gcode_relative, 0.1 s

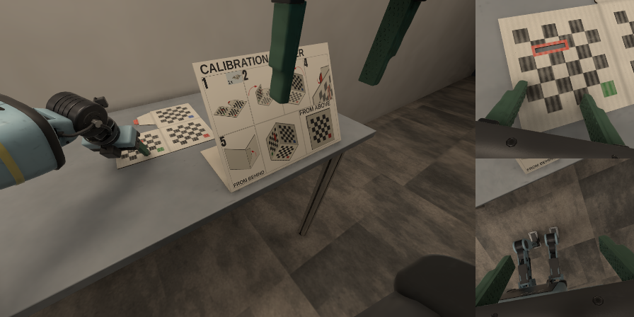R 382 -201 308, 0 0 -100, 0 -100 0, 110. L 764 80 18, 48 -17 -86, -33 -94 0, 70. Base. Camera 233 -33 376, 70 -30 -65, -39 -92 0

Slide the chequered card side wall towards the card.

T2 G91 G1 X-4.4 Y18.8 Z-0.4 A0.0 B0.0 C0.0 S70.0
